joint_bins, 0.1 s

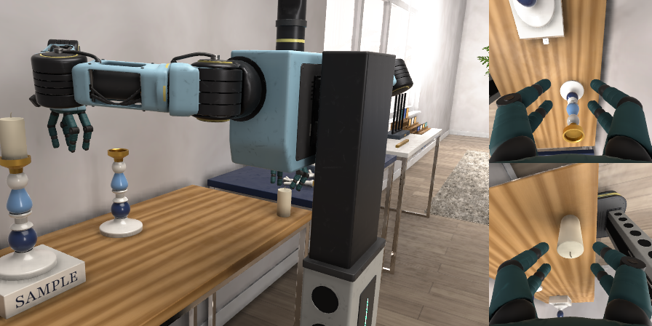R joints 76 121 -108 131 -81 56 10, 238 -371 110, 6 37 -93, -99 17 0, 62, tips 19 -39 131, 19 40 131, -19 40 131, -19 -40 131. L joints 92 35 -82 75 89 -99 -143, 559 195 280, 0 0 -100, 100 -6 0, 56, tips 19 36 131, 19 -36 131, -19 -36 131, -19 36 131. Torso joints 752. Base. Camera -385 826 485, 54 -81 -23, -83 -56 3

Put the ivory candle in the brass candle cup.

127 125 125 126 127 124 128 125 128 125 128 128 131 128 128 131 128 128 126 128 128 128 128 128 128 127 128 128 128 128 128 128 128 128 128 128 128 128 128 128 127 128 128 128
